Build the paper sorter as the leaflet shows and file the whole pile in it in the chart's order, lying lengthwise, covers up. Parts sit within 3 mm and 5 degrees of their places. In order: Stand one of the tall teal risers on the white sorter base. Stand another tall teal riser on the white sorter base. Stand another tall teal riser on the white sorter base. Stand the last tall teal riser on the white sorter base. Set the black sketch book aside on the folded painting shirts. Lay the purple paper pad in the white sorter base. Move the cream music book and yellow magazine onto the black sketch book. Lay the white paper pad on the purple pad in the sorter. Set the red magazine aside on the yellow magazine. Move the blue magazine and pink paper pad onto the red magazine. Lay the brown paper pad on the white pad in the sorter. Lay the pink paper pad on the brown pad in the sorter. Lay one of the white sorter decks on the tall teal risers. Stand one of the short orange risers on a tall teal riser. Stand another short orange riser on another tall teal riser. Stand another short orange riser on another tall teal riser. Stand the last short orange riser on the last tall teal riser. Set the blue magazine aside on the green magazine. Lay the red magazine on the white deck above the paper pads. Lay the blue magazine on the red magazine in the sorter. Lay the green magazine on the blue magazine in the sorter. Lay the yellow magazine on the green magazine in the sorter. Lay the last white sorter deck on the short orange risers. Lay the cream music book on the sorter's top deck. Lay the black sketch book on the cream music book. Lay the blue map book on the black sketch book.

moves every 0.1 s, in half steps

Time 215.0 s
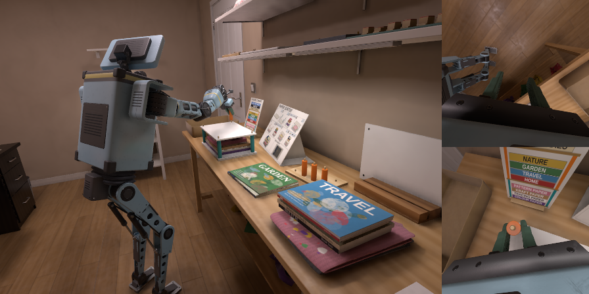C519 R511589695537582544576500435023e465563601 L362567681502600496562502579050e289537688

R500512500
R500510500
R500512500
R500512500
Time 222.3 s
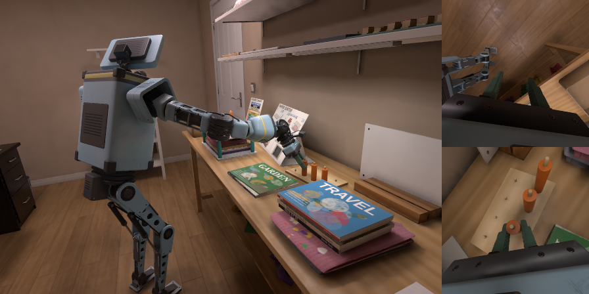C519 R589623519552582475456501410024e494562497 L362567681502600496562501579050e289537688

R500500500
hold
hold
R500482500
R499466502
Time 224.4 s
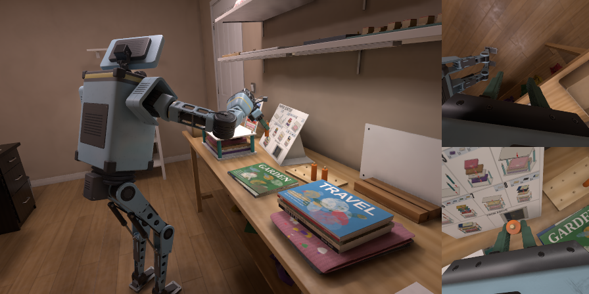C519 R555589583558582506510500400023e498564510 L362567681502600496562502579050e289537688

R453468590500478500500
R454470588500480500500
R455472584500482500500e508506566
R459478577500484500500e506502562
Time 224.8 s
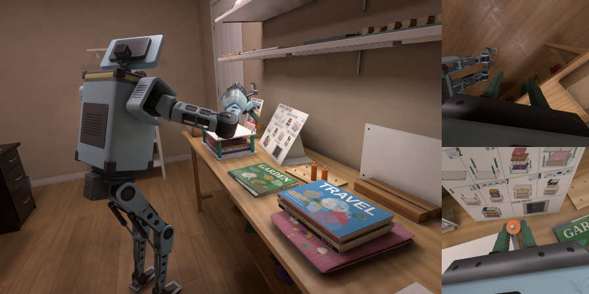C519 R544582602556582514525500403023e500567525 L362567681502600496562502579050e289537688

R469492562500488500500
R479508542500492500500
R489520522
R495526506502498501500
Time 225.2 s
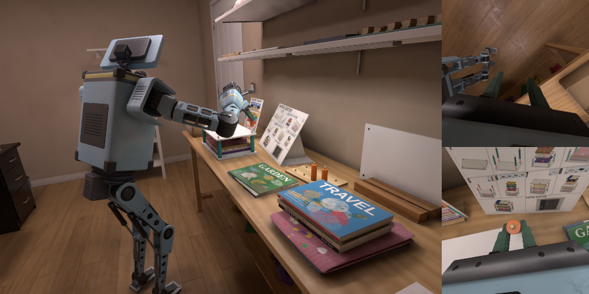C519 R539583612555582518531500405023e500569533 L362567681502600496562502579050e289537688

R500518500
hold
hold
R500502500
R500506497
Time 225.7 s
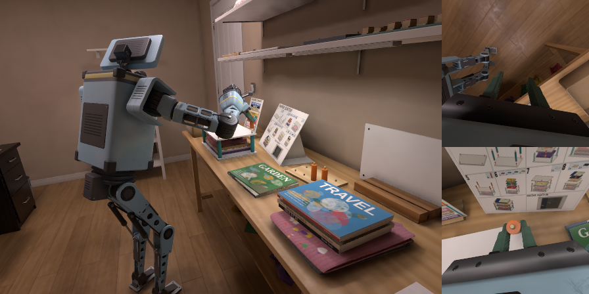C519 R539585612554582519531501405023e500570532 L362567681502600496562501579050e289537688

R500508497
R500510497
R500510497
R500510497
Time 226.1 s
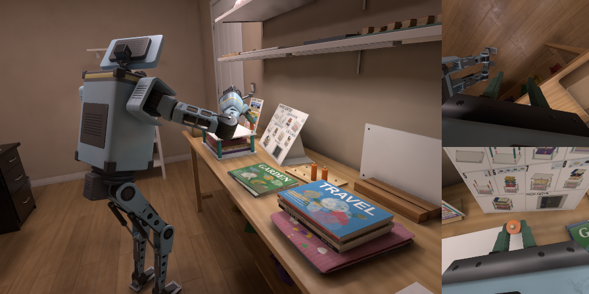C519 R539587612554582519532501405023e500570531 L362567681502600496562502579050e289537688

R498510499
R500512500
R500512500
R500512500
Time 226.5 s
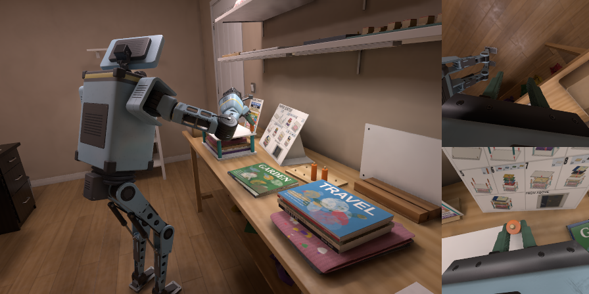C519 R539590612554582519531501405023e499571530 L362567681502600496562502579050e289537688

R500510500
R500512500
R500512500
R500512500
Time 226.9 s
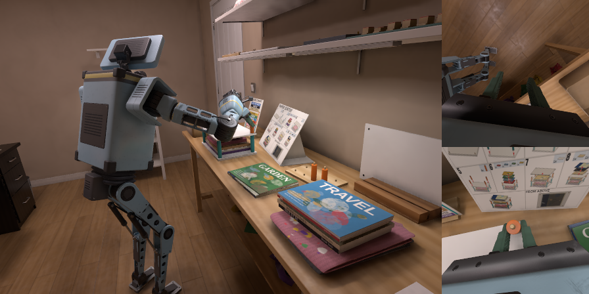C519 R539592612554582519532501405023e499572529 L362567681502600496562502579050e289537688

R500508500
hold
hold
R502500501500500500500
hold
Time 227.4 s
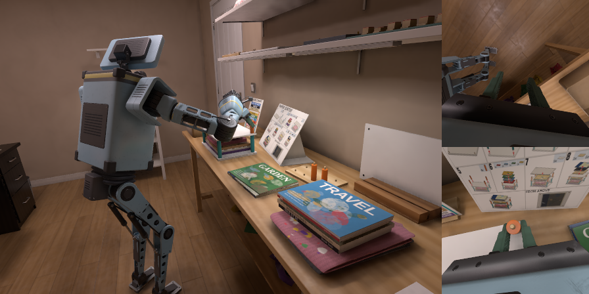C519 R539592612555581519531501405023e499572529 L362567681502600496562502579050e289537688

hold
hold
R500502500500500500523
hold
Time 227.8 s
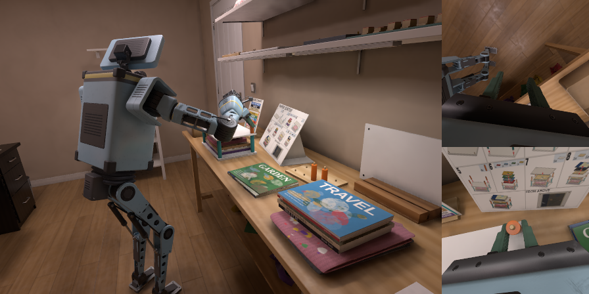C519 R539593612555582519531500405034e499572529 L362567681502600496562502579050e289537688

hold
hold
R498498499
R486492495
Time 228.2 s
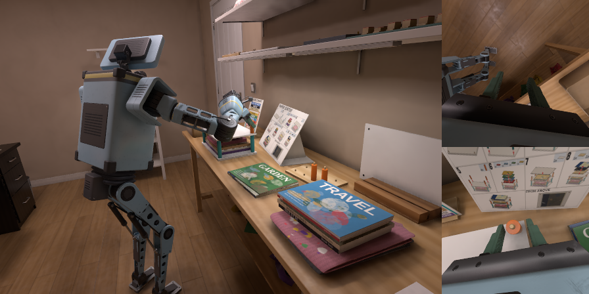C519 R539592612555582519531501405046e499572529 L362567681502600496562502579050e289537688

R474484491
R464476488
R462472487
R473478480
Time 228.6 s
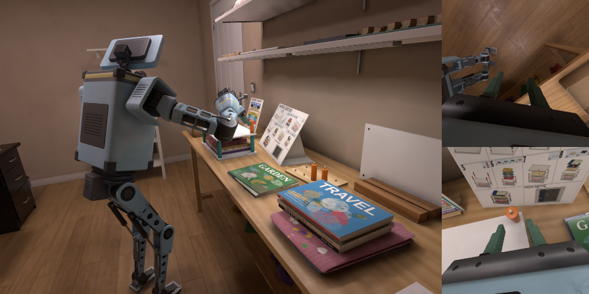C519 R531587609555581519532501405046e499572527 L362567681502600496562502579050e289537688

R487488468
R503500447499504502500
R517510428499510502500
R526518412500514500500
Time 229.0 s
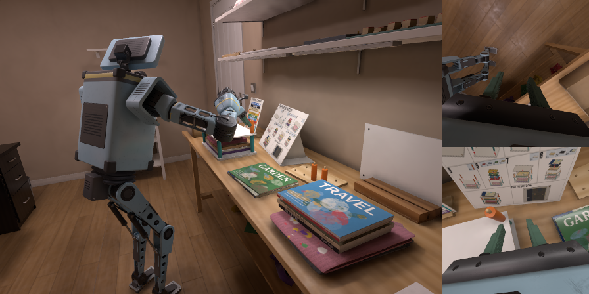C519 R533588596555582516527501404046e498569517 L362567681502600496562502579050e289537688

R532524404500518500500
R536524402500520500500e484446408
R541526403500522500500e484428415
R542526404500524500500e484414428
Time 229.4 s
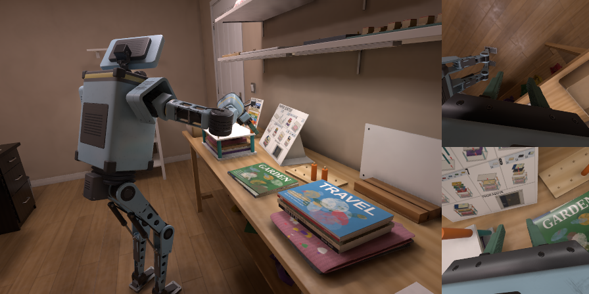C519 R541593574557582507512501401046e495557497 L362567681502600496562501579050e289537687

R542526404500524500500
R544528405500524500500
R545526406500524500500
R548528406499524502500
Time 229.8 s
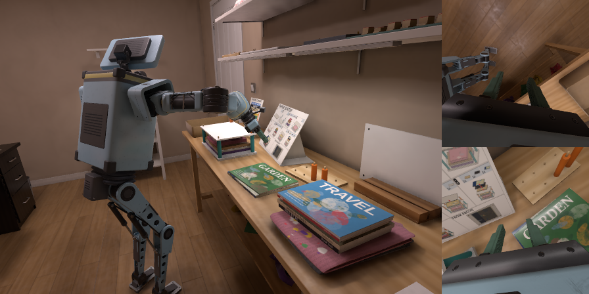C519 R551599554558582497494500400046e492534487 L362567681502600496562501579050e289537687

R550530407499524502500
R549532409500524500500
R549534412500524500500
R552536414500524500500
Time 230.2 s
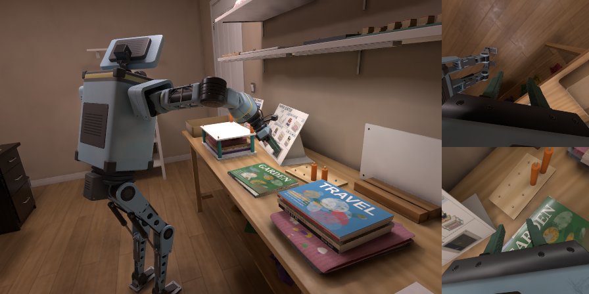C519 R560606536556582487478500403046e490526486 L362567681502600496562501579050e289537688

R555540417500522500500
R557540421500520500500
R561540426500520500500
R561540439500518500500
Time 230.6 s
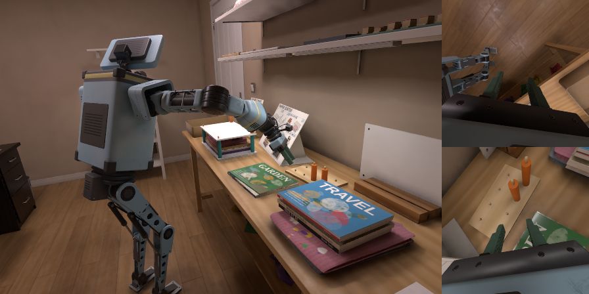C519 R573615518553582479462500407046e491534487 L362567681502600496562501579050e289537688

R559536455500514500500
R546528469
R533520482
R518508493
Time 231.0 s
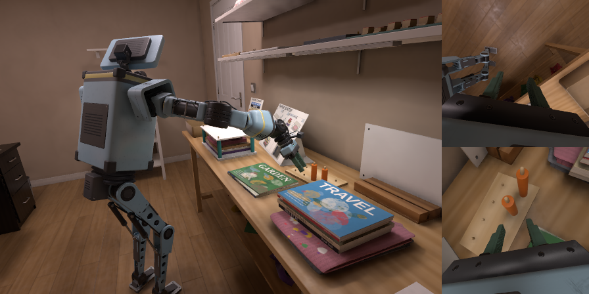C519 R584621510551582475456500410046e492548489 L362567681502600496562501579050e289537688

hold
hold
hold
R515502496
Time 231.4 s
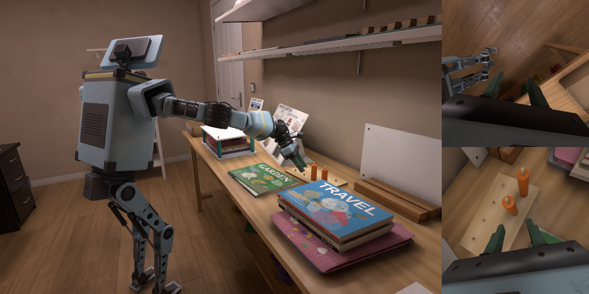C519 R585621510552582475456500410046e492549490 L362567681502600496562501579050e289537688

R530502490
R538506486
R539508482
R533508482
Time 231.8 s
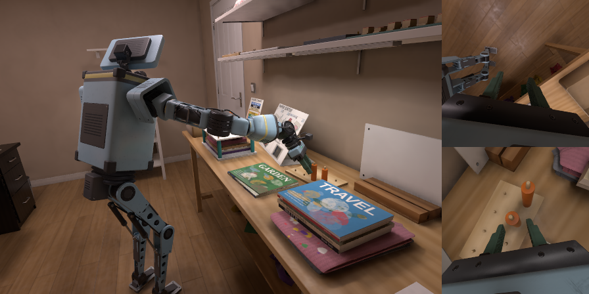C519 R593623507551582475456500410046e494558495 L362567681502600496562502579050e289537688

R527504488
R515502494
hold
hold
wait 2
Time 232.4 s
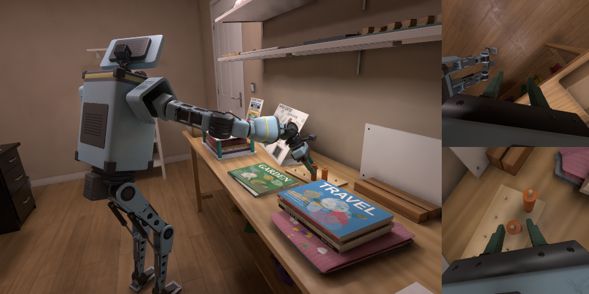C519 R595623505552582475456500410046e495561499 L362567681502600496562501579050e289537688

R500500500500500500460
R500500500500500500460
R500500500500500500464
hold
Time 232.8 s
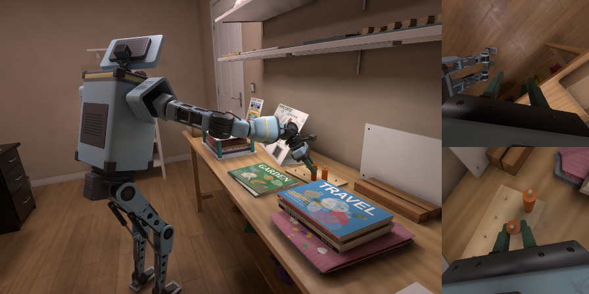C519 R595623505551582475456500410023e495561499 L362567681502600496562502579050e289537688

hold
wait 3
R500482500
R498462503
R489446514
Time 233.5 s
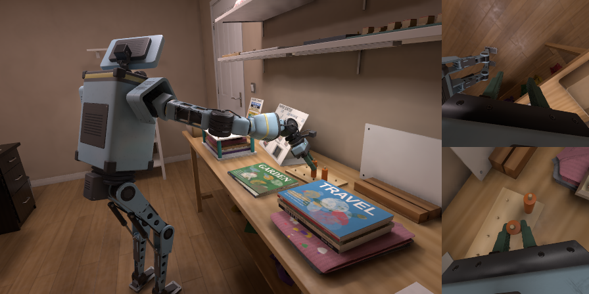C519 R595618506552582475456500410023e495558497 L362567681502600496562502579050e289537688

R474442528500496500500
R457446548500494500500
R443454565500494500500
R435464573499494502500
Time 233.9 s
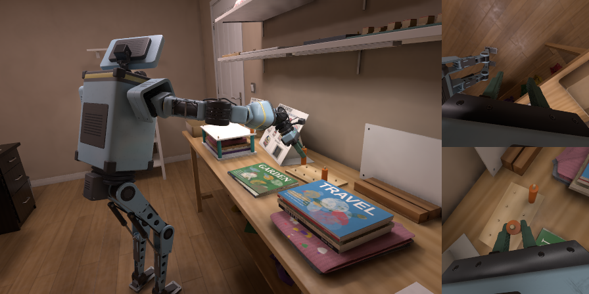C519 R585606518553581477460500408023e493546490 L362567681502600496562502579050e289537688

R432470577499494502500
R431474578500494503500
R433476579502492501500
R434478581500492500500
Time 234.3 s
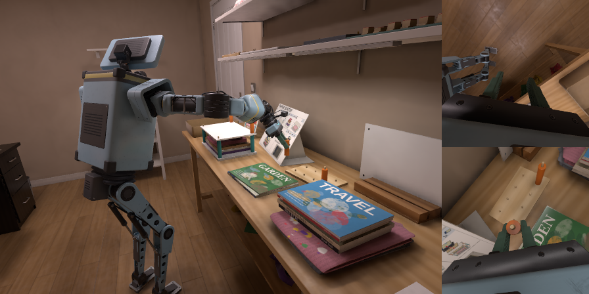C519 R570601535554582480465500406023e492539488 L362567681502600496562502579050e289537688

R434478581500492500500
R435480583499492502500
R435480583499492502500
R435480583500492500500e512558534
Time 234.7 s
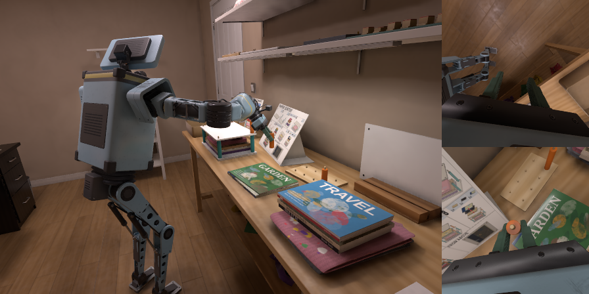C519 R555596553555582483471500404023e494548491 L362567681502600496562502579050e289537688

R436480585500492500500e515554544
R438480586500490500500e515558556
R439482584500490500500
R439480584500492500500
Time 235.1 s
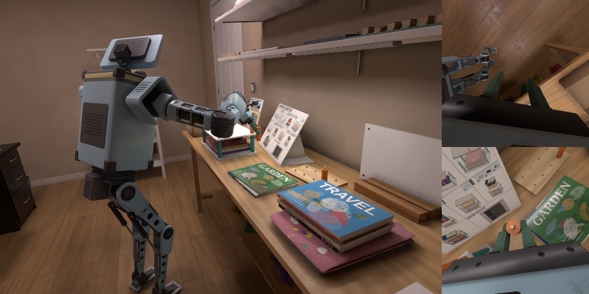C519 R541591572556582487477500403023e497560502 L362567681502600496562502579050e289537687

R438482586499492502500
R439480587500490500500e517520580
R439482587500490500500e521488576
R441482585500492500500e525464574
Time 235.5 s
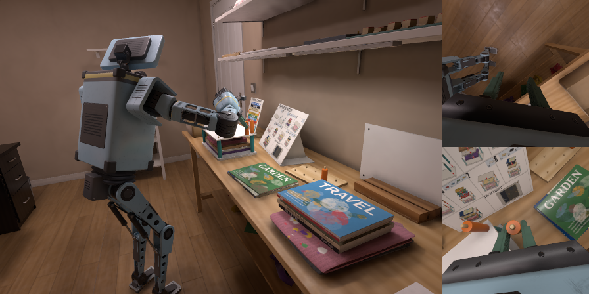C519 R528587591557582491484500401023e500565520 L362567681502600496562501579050e289537688

R441482585500492500500e523448575
R441486585500492500500e518448576
R441482585502492501500e510450583
R438484586500490503500e503456585
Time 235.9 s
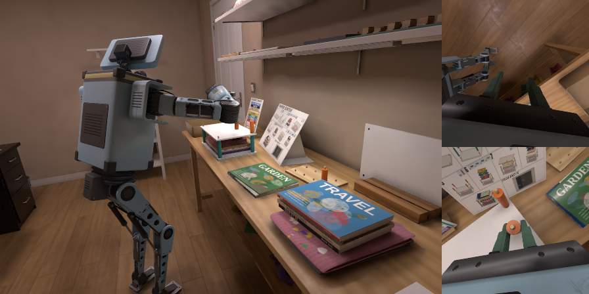C519 R516584607558582494489500401023e504554538 L362567681502600496562502579050e289537688

R438486586500490500500e495458589
R438486586500492500500e488452589
R436488585500492500500e484446588
R436488585502492501500e477442588
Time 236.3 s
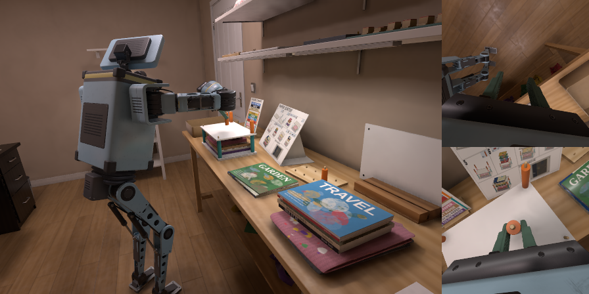C519 R500581629558582497497499400023e502543558 L362567681502600496562502579050e289537687

R435490586502492501500e468440586
R435488586502492501500e458436586
R435492583500492500500e450438583
R435494583500494500500e443442579
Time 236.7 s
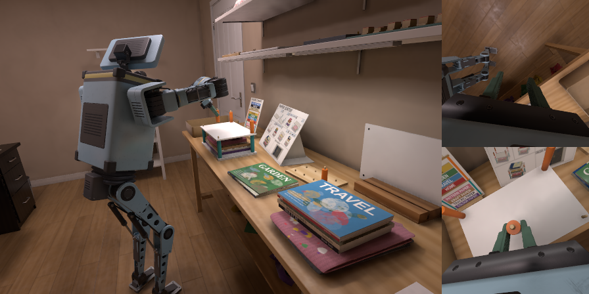C519 R486579647558582501502499400023e493530577 L362567681502600496562502579050e289537687

R433492585502494501500e438466579
R432496584502492501500e436492575
R433500582e431504571
R436502582501496498500e425508569
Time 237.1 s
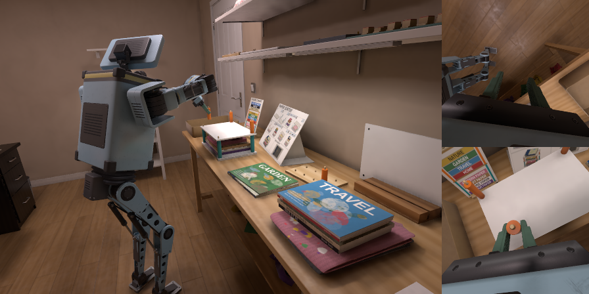C519 R472578666557582503506500400023e478526594 L362566681502600497562501579050e289537687

R439508577e423512562
R451516561
R466520542
R482528521
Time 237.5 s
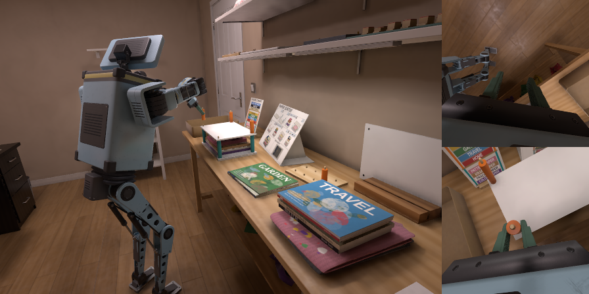C519 R462582678558582503507499400023e463529605 L362567681502600496562502579050e289537688

R494526508
R502518501
hold
R500500500
hold
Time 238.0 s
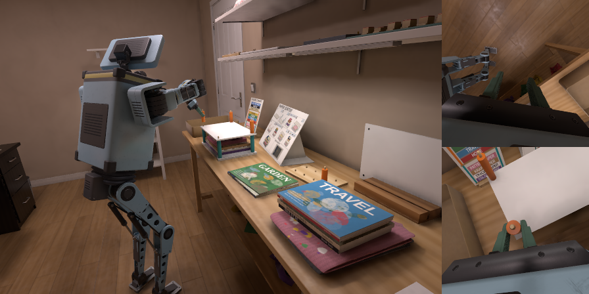C519 R462585678558582504507500400023e462532606 L362567681502600496562501579050e289537687

hold
R498504499
R497508498
R497510498
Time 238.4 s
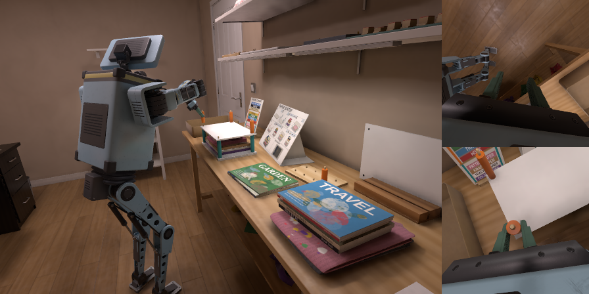C519 R461586678558582504507500400023e462532606 L362567681502600496562502579050e289537688

R496512499
R496512499
R497510500
R500510500
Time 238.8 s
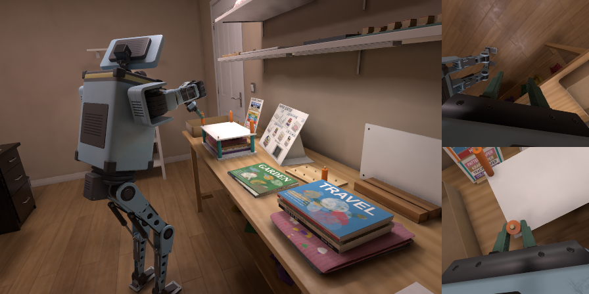C519 R460589678558582504507500400023e462534607 L362567681502600496562502579050e289537688

R500510500
R500512500
R500512500
R500512500
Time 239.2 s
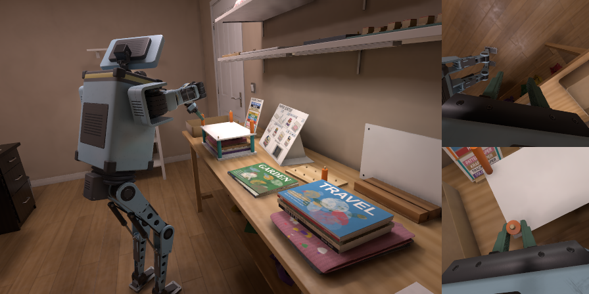C519 R460591678558582504507500400023e462535607 L362567681502600496562502579050e289537687

R500510500
R500512500
R500510500
R500506500
hold
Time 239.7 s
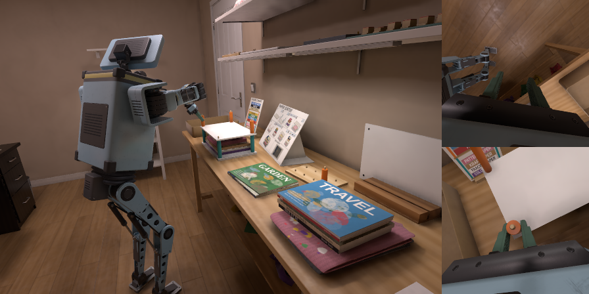C519 R460593678558581504507500400023e462536607 L362567681502600496562501579050e289537687

hold
R502500501
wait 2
R500500500
R500500500501500498523
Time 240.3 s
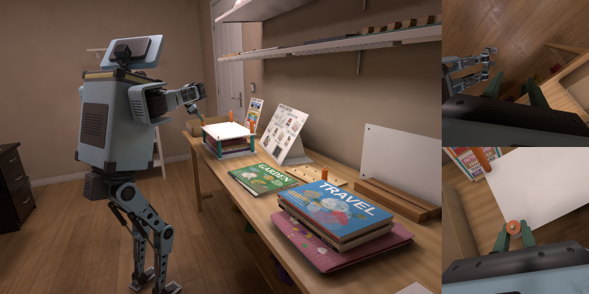C519 R461593678558582504507500400023e462536607 L362567681502600496562502579050e289537688

hold
R500500500500500500500
hold
hold
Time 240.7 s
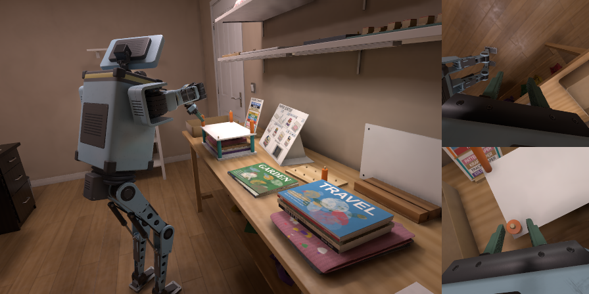C519 R460593678558581504507500400046e462536607 L362567681502600496562501579050e289537688

R486492499
R471484498499500502500
R458472499
R454466495
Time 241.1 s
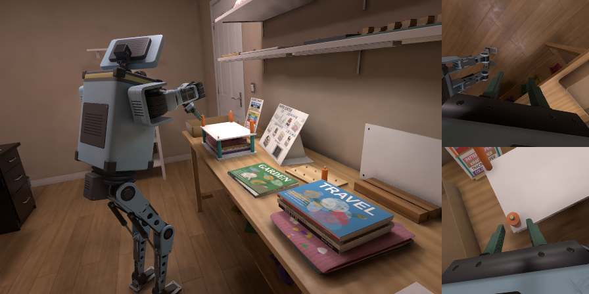C519 R455590677557582504507500400046e460535608 L362567681502600496562502579050e289537688

R458466486
R469468474500502500500e502470497
R489474454500504500500e523454482
R511482436500506500500e542444467
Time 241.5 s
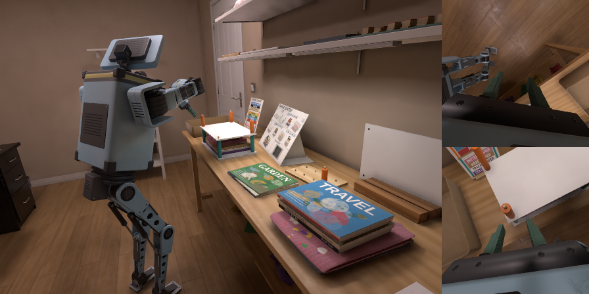C519 R448583672558582503506500400046e461528607 L362567681502600496562502579050e289537688

R535492421500506500500e555438454
R549500412500508500500e564452445
R557508408499508502500e570476440
R560512410499508502500e571490436
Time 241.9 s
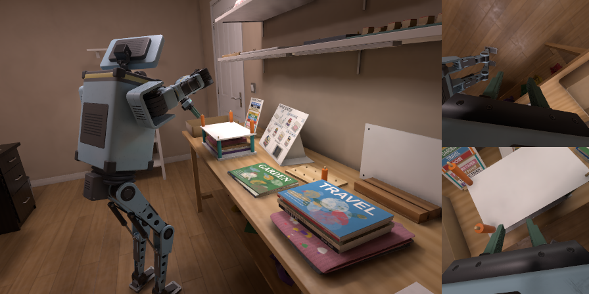C519 R458582653558582501501500400046e475518595 L362567681502600496562502579050e289537687

R563512413500510500500e569498432
R563514413498510499500e563500430
R563514413497508500500e559502425
R564514415499508502500e555502421
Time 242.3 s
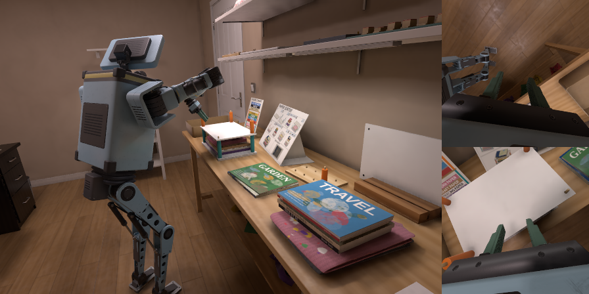C519 R471585634558582497495500400046e489518579 L362567681502600496562501579050e289537687

R564516415500510500500e549504419
R564514415498510499500e544504415
R565514417498510499500e540508410
R565518417499510502500e535514406
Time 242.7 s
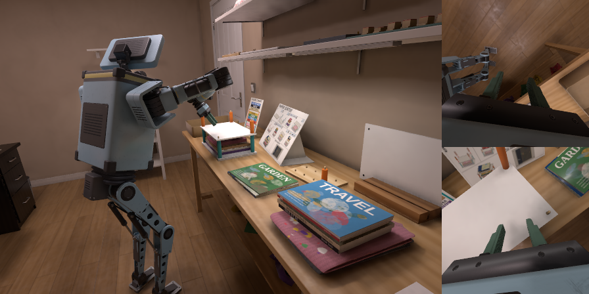C519 R486588615557582493488500401046e499519560 L362567681502600496562502579050e289537687

R565516417500510500500e529516404
R564516418500508500500e523516400
R566518419500508500500
R566516419500510500500
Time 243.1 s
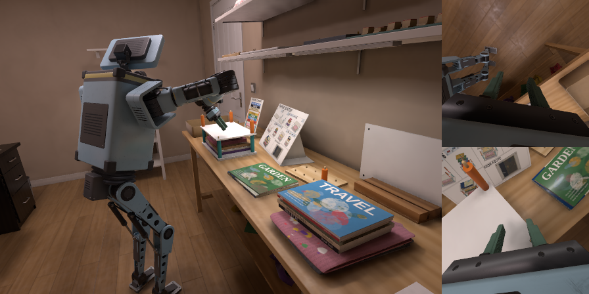C519 R500591598557582490481501402046e504523538 L362566681502600497562501579050e289537687

R567522418497510500500
R567518421498508499500
R567518421500508500500
R566520419500510500500
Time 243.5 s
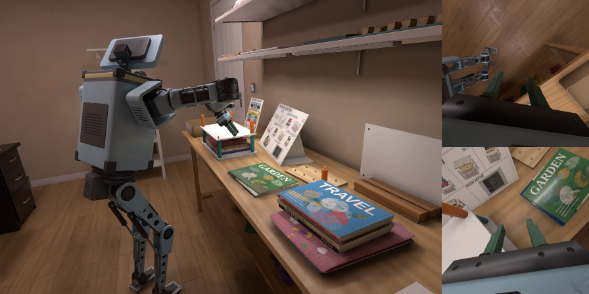C519 R515596580555582485475500403046e503530515 L362567681502600496562502579050e289537687

R566520419500510500500
R567520421500508500500
R567520421500508500500
R566520419501508498500
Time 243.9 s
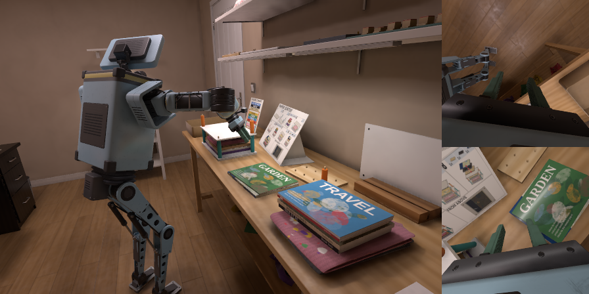C519 R530600562554582481468500405046e497537497 L362567681502600496562501579050e289537687

R566520419501508498500
R565520421500508500500
R565520421500508500500
R567520421501508498500
